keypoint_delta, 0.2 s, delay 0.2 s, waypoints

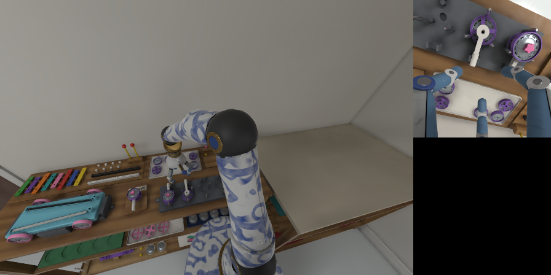R -139 597 402, 0 100 -2, -100 0 -3, 74, tips 0 -45 147, 39 23 147, -39 23 147. Base. Camera 1484, 0 66 75, 100 0 0

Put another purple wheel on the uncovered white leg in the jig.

R450510579503500519497500485t500500500i500501500m499501500 B500499500
